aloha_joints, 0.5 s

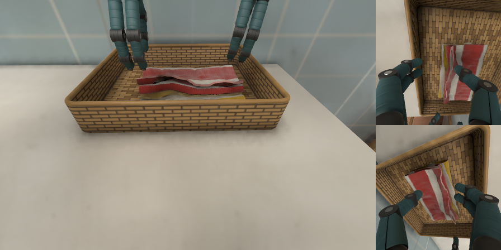R joints 84 44 -67 85 79 -82 -109, 556 -107 150, 19 7 -98, -96 23 -17, 64, tips 0 -41 146, 12 40 146, -12 40 147. L joints 84 40 -65 86 -99 92 63, 511 91 148, 6 1 -100, 100 1 6, 64, tips 0 41 146, 12 -40 147, -12 -40 146. Torso joints 485. Base. Head 0 42. Camera 192 0 249, 74 0 -67, 0 -100 0
[1.466, 0.696, -1.134, 1.501, -1.729, 1.612, 1.096, 0.51, 0.000, 0.041, 0.146, 0.012, -0.040, 0.147, -0.012, -0.040, 0.146, 1.472, 0.768, -1.176, 1.479, 1.378, -1.423, -1.904, 0.51, 0.000, -0.041, 0.146, 0.012, 0.040, 0.146, -0.012, 0.040, 0.147, 0.485, 0.000, 0.000, 0.000, 0.000, 0.735]

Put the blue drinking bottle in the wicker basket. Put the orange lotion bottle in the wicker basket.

[1.492, 0.726, -1.107, 1.571, -1.676, 1.666, 1.144, 0.53, 0.000, 0.043, 0.146, 0.012, -0.041, 0.147, -0.012, -0.041, 0.146, 1.456, 0.812, -1.115, 1.539, 1.311, -1.346, -1.581, 0.54, 0.000, -0.043, 0.146, 0.012, 0.042, 0.146, -0.012, 0.042, 0.147, 0.485, 0.000, 0.000, 0.000, 0.000, 0.734]
